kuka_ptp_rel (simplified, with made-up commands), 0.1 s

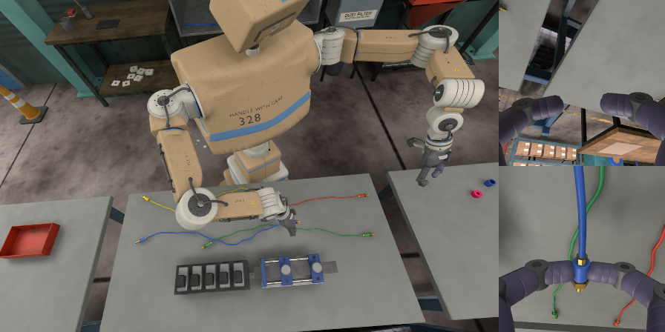R joints 80 14 -112 94 -43 -18 7, 384 -39 65, 18 34 -93, -92 40 -3, 6, tips 0 -13 129, 0 11 130. L joints 101 51 -97 93 -73 -13 47, 520 383 256, 44 5 -90, -11 99 0, 29, tips 0 23 130, 0 -22 131. Torso joints 523. Base. Camera 555 -267 963, -47 19 -86, 47 88 -6

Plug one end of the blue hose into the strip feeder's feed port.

R: PTP_REL {A1 -1.14, A2 -0.31, A3 1.27, A4 0.50, A5 -2.33, A6 -3.99, A7 7.61}
R: GRIP(0.0)
L: GRIP(28.7)
